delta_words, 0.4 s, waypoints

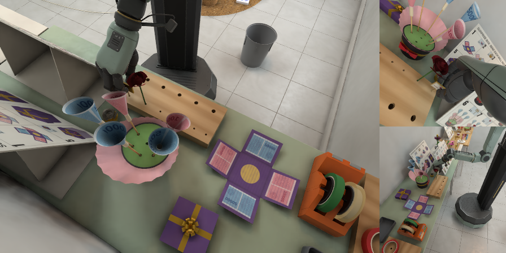R -172 508 405, -12 99 6, -48 0 -88, 13, tips 20 40 148, 30 72 150, 8 73 150, -13 48 80. Camera 1369, 3 89 46, 100 -4 0

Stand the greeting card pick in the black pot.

R left 1 down 4 tipaway 0 close 4t500503500i500497500m500497500r500500500
